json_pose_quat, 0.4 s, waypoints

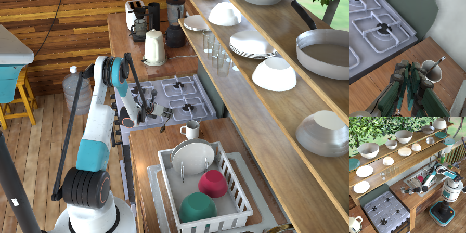R 677 -416 167, 36 -70 -61, -79 -58 20, 7. Camera -783 -115 1334, 76 -17 -62, -22 -98 0
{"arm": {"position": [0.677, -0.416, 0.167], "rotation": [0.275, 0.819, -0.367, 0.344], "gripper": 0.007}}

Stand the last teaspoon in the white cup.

{"arm": {"position": [0.658, -0.498, 0.220], "rotation": [0.392, 0.675, -0.444, 0.441], "gripper": 0.000}}
